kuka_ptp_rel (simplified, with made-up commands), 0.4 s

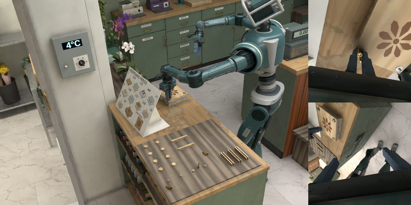R joints 92 34 -95 74 -54 74 -159, 526 -93 1069, -16 55 -82, 19 -80 -57, 110. L joints 74 54 -85 82 82 -80 -166, 510 346 933, 0 -1 -100, -24 -97 1, 12. Torso joints 472. Base. Camera -493 1814 2034, 51 -67 -54, -82 -56 -9

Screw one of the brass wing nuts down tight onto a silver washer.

R: PTP_REL {A1 -0.01, A2 -0.04, A3 0.00, A4 -0.08, A5 0.01, A6 0.02, A7 -0.02}
L: PTP_REL {A1 -0.73, A2 -0.11, A3 0.97, A4 -0.10, A5 -0.51, A6 -0.23, A7 13.60}
L: GRIP(42.8)
